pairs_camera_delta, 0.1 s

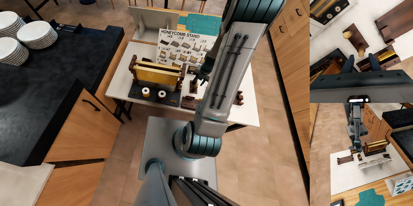R 305 -146 806, 0 41 91, 77 58 -27, 40. Base. Head 8 66. Camera 1599, 0 -41 -91

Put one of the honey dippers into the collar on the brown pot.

position x=+0 y=+7 z=+16 rotation rx=+0.2 ry=-0.1 rz=-0.3 | head pan=-0.2 tilt=-0.1
